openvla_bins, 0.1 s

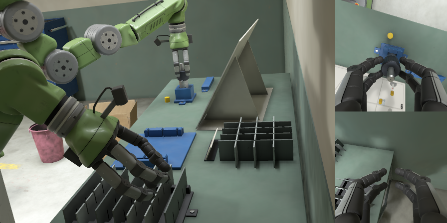R -20 105 641, 79 59 18, -2 32 -95, 17, tips 18 -16 146, 18 17 146, -18 17 146, -18 -17 146. L 56 -147 1537, 13 94 32, 2 -32 95, 35, tips 19 26 146, 18 -25 146, -18 -25 146, -18 25 147. Base. Camera 469, -12 -94 -32

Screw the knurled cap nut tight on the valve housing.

128 128 128 128 128 128 35 128 128 128 128 128 128 128 128 128 128 128 128 128 128 128 123 91 115 71 128 128 128 128 128 128 128 128 128 128 128 128 128 128 128
